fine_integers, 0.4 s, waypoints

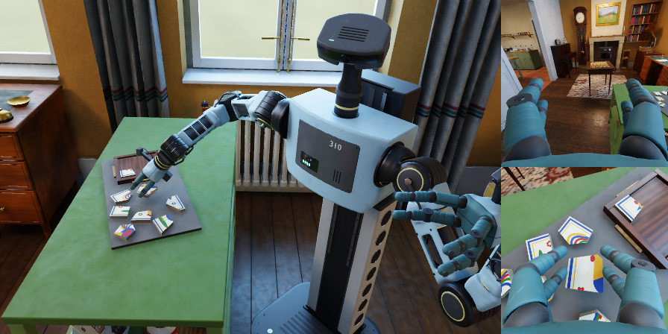R 387 -536 841, 32 -53 -79, -85 -52 -1, 45, tips 19 -31 131, 19 30 131, -19 35 131, -19 -34 131. L 361 372 1241, 85 -52 -7, -52 -85 -7, 112, tips 19 66 131, 19 -66 131, -19 -66 131, -19 66 131. Base. Camera 872 533 1644, -57 -62 -54, -75 67 2
38744,-53561,84128,23552,-13278,8175,4455,1857,-3115,13056,1857,2960,13058,-1857,3501,13136,-1857,-3373,13108,36120,37225,124097,19901,-6287,18891,11170,1857,6612,13103,1857,-6613,13101,-1857,-6613,13101,-1857,6615,13100,0,0,0

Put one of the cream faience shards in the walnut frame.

34694,-63929,85546,27341,-7511,9787,4421,1857,-3144,13028,1857,2932,13056,-1857,2883,13097,-1857,-2843,13088,36059,37206,124124,19914,-6291,18896,11170,1857,6612,13103,1857,-6616,13100,-1857,-6616,13100,-1857,6616,13100,-3,1,-3
